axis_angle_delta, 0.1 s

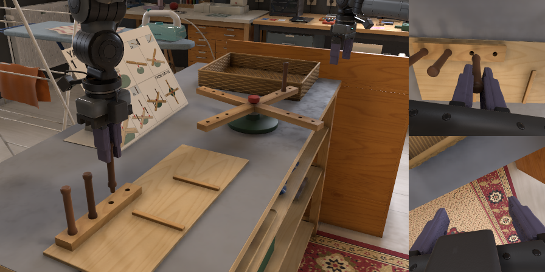R 299 -399 144, 0 0 -100, 0 -100 0, 94. L 332 603 136, 0 0 -100, 9 -100 0, 16. Base. Camera -276 1023 503, 59 -69 -42, -76 -65 0

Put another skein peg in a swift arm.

right position: 0.0 -0.1 0.1; rotation: -0.98 -0.19 -0.04 0.1
left position: 1.8 -4.8 1.5; rotation: -0.47 0.87 -0.16 0.2; gripper: 0.0
base: 0.0 0.0 0.0
